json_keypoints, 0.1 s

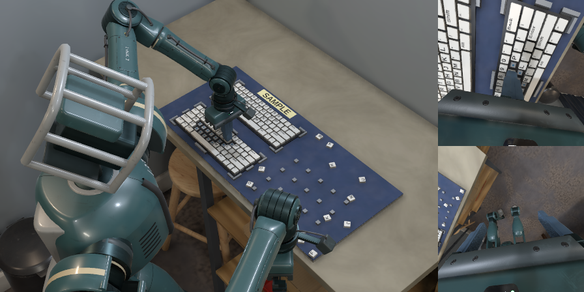R 390 -146 289, 0 0 -100, 0 -100 0, 110. L 252 478 37, -1 0 -100, -76 -65 0, 0. Base. Camera 385 -846 1395, -8 68 -72, 100 4 -7
{"right": {"points": [390.2, -146.1, 408.6, 390.3, -81.0, 288.6, 390.1, -211.0, 288.5]}, "left": {"points": [252.5, 477.9, 156.9, 244.2, 471.5, 37.0, 259.4, 484.5, 36.9]}, "base": [0.0, 0.0, 0.000]}

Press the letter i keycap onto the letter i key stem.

{"left": {"points": [252.5, 477.9, 155.9, 244.2, 471.5, 36.0, 259.4, 484.6, 35.9]}, "base": [-0.1, 0.0, 0.000]}
